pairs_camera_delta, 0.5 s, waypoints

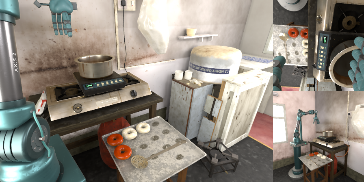R -344 -288 761, 1 91 42, -57 -34 74, 117, tips 0 -69 145, 35 66 147, 12 66 147, -12 66 147, -35 66 147. Camera 1305, -1 -91 -42

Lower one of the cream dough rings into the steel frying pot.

position x=+68 y=+54 z=+8 rotation rx=+0.0 ry=+22.6 rz=+10.6 grip=-33 thumb thumb_x=+0 thumb_y=+14 thumb_z=-1 index index_x=+0 index_y=-21 index_z=-1 middle middle_x=+0 middle_y=-21 middle_z=-1 ring ring_x=+0 ring_y=-21 ring_z=-1 little little_x=+0 little_y=-21 little_z=-1
